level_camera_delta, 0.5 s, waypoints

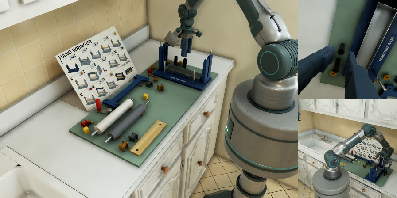R 190 739 1419, 0 100 -2, -54 -2 -84, 28. Base. Camera 852, -1 60 80, 100 2 0

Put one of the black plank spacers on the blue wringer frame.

R502550506502499500500 B500500500
